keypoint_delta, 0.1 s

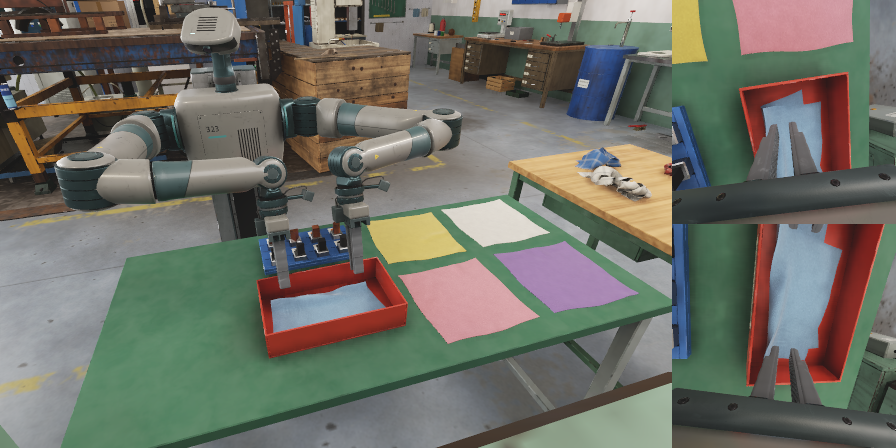R -139 563 692, 7 96 -27, 26 -28 -93, 17. L 37 562 741, 8 96 -27, 26 -28 -92, 17. Base. Camera 653, -1 51 86, 100 3 0

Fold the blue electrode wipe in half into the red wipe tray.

R506465475490501538491513536 L506464476491513536490502538 B500500500
